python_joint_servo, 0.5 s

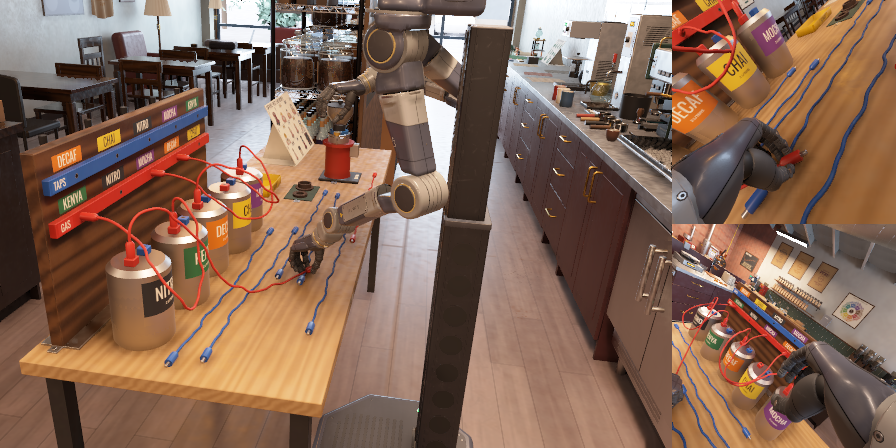R joints -22 -51 67 129 104 -65 -61, 285 -272 397, 37 31 -88, 78 40 48, 26, tips 15 27 124, 21 67 125, 4 67 125, -13 68 122, -28 70 109. L joints -29 -14 -14 70 -15 -14 24, 283 -28 17, 1 -15 -99, -85 53 -9, 11, tips 15 -36 124, 21 -62 126, 4 -63 124, -12 -58 122, -28 -58 109. Torso joints 826. Base. Camera 14 1386 734, 13 -92 -37, -99 -16 4
right.servo_j([-0.382, -0.887, 1.173, 2.243, 1.815, -1.138, -1.061])
right.gripper.move(0.026)
right.move_thumb(0.015, 0.027, 0.124)
right.move_index(0.021, 0.067, 0.125)
right.move_middle(0.004, 0.067, 0.125)
right.move_ring(-0.013, 0.068, 0.122)
right.move_little(-0.028, 0.070, 0.109)
left.servo_j([-0.503, -0.237, -0.238, 1.215, -0.262, -0.248, 0.420])
left.gripper.move(0.011)
left.move_thumb(0.015, -0.036, 0.124)
left.move_index(0.021, -0.062, 0.126)
left.move_middle(0.004, -0.063, 0.124)
left.move_ring(-0.012, -0.058, 0.122)
left.move_little(-0.028, -0.058, 0.109)
torso.move(0.826)
base.move(0.000, 0.000, 0.000)

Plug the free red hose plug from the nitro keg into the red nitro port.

right.move_index(0.021, 0.068, 0.125)
left.servo_j([-0.593, -0.299, -0.133, 1.401, -0.134, -0.378, 0.299])
left.gripper.move(0.000)
left.move_thumb(0.018, -0.064, 0.111)
left.move_index(0.020, -0.044, 0.119)
left.move_middle(0.004, -0.055, 0.122)
left.move_ring(-0.012, -0.053, 0.121)
left.move_little(-0.028, -0.059, 0.109)
